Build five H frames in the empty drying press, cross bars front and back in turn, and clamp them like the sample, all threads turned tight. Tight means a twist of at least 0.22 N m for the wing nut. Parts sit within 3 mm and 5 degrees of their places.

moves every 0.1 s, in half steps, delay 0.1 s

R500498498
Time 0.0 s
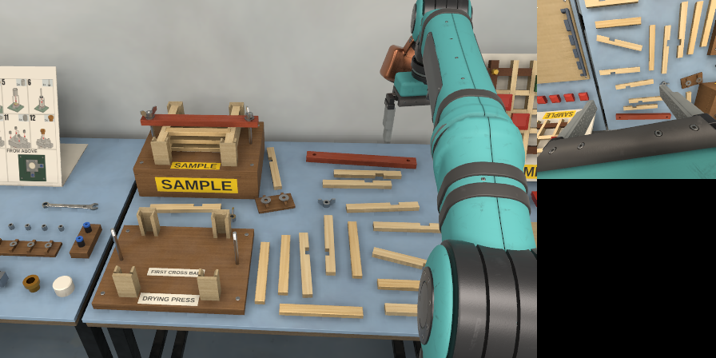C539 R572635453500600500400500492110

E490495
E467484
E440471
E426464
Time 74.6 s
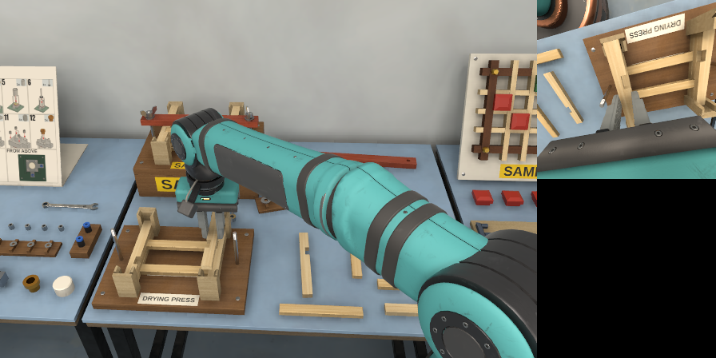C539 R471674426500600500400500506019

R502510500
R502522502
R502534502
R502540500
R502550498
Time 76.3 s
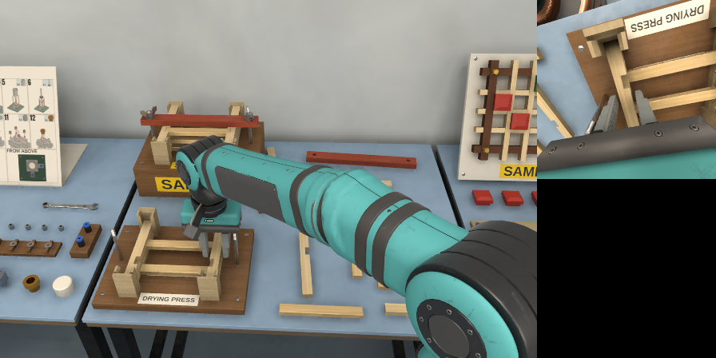C539 R471688426500600500400500506031

R500480498
R500448498
R506410498500498500500
R516378495500494500500
R550382491500484500500
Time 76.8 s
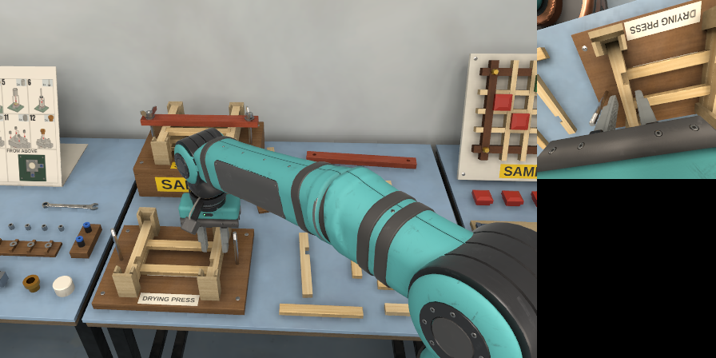C539 R471682426500600500400500506031

R597414485500470500500
R639460478500454500503
R664494474500440500500
R672514473500430500500
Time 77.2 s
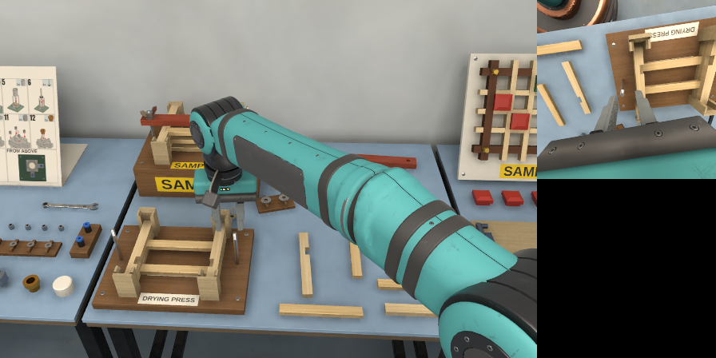C539 R483668425500600500400500493034

R674526473500422498500
R674532473501416498500
R674536474501412498500
R674540473501410498500
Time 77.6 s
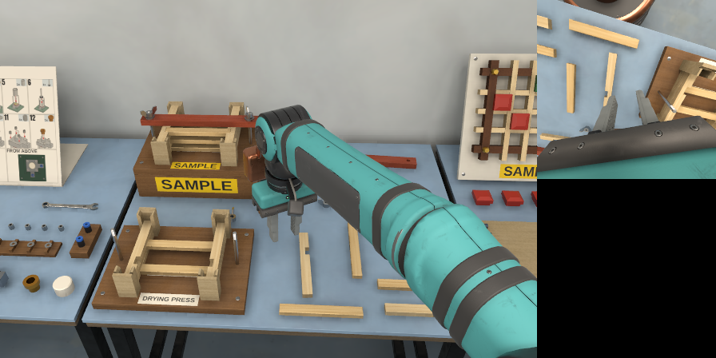C539 R510671421499600500411499454034

R673542473501410498500
R673544473501412498500
R672544474501416499500
R669546473501422497500
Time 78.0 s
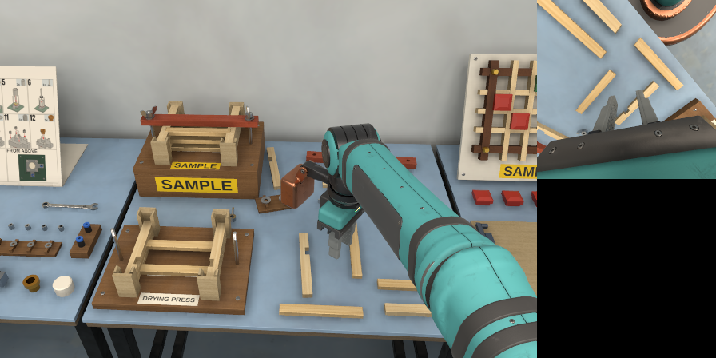C539 R537677417499600500443500418034

R665546474501430497500
R652544476501442497500
R633540478499456498500
R601530483500470498500
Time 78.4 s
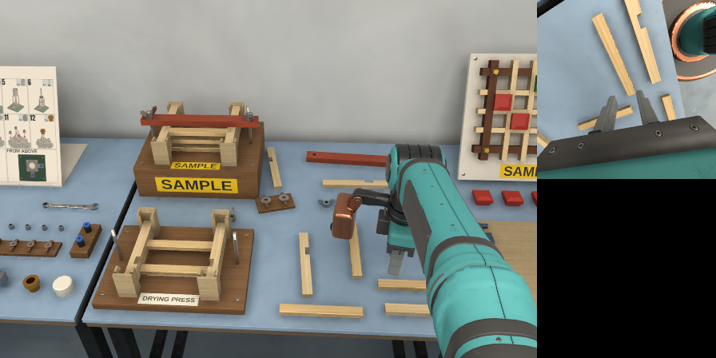C539 R563684413499600500480500402034

R561518489
hold
hold
hold
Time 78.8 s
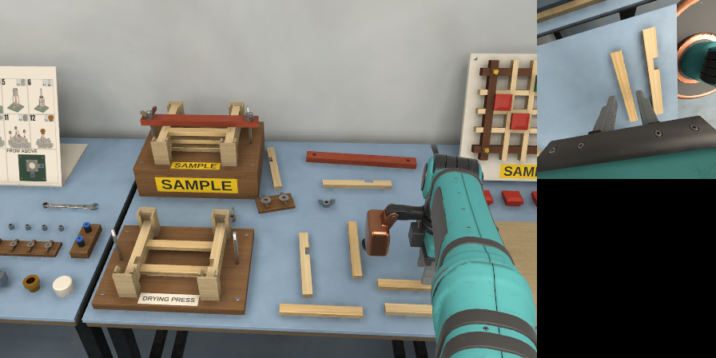C539 R575688411499600500493500400034

R500498500500500498500
hold
hold
R500518500
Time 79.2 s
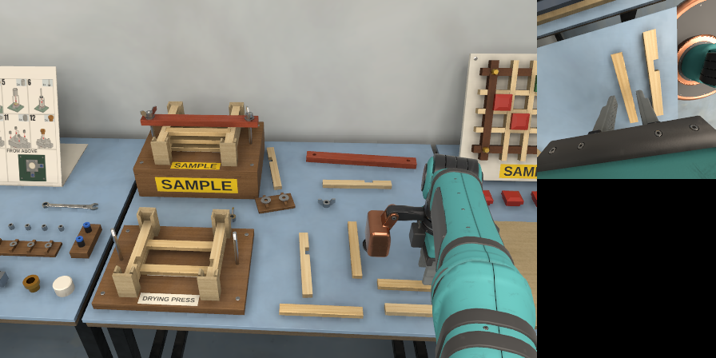C539 R575688411500600500493500400034

R502538500
R502550500
R500548500
R500536498
